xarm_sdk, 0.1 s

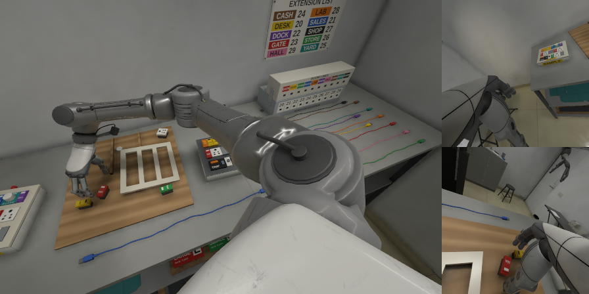R 665 -95 86, 0 0 -100, -41 91 0, 75, tips 11 6 134, 26 97 136, 7 97 135, -11 44 72. L 406 563 309, 0 0 -100, -100 0 0, 104, tips 9 10 133, 25 -112 135, 6 -113 135, -11 -113 131. Base. Head -52 46. Camera 104 -62 642, 42 -55 -72, -79 -61 0
right.set_servo_cartesian([665.2, -95.1, 85.5, 179.9, 0.0, -155.7])
right.set_gripper_position(611)
right.move_thumb(11.2, 5.9, 134.1)
right.move_index(25.8, 96.6, 135.6)
right.move_middle(6.5, 96.6, 135.5)
right.move_ring(-10.5, 43.8, 71.6)
left.set_servo_cartesian([406.2, 562.9, 309.2, 179.9, 0.0, -90.0])
left.set_gripper_position(850)
left.move_thumb(8.8, 9.9, 133.1)
left.move_index(24.9, -112.5, 134.8)
left.move_middle(6.5, -112.6, 135.3)
left.move_ring(-11.4, -113.2, 131.3)
base.move(0.0, 0.0, 0.0)
head.move(-52.5, 45.9)

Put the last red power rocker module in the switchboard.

right.set_servo_cartesian([667.1, -88.8, 80.7, 180.1, -0.1, -148.3])
right.set_gripper_position(614)
right.move_thumb(11.4, 5.6, 134.1)
right.move_index(25.8, 96.7, 135.6)
right.move_middle(6.3, 96.6, 135.5)
right.move_ring(-10.5, 43.7, 71.3)
left.set_servo_cartesian([406.1, 562.9, 309.1, 179.9, 0.0, -90.0])
head.move(-52.4, 45.9)
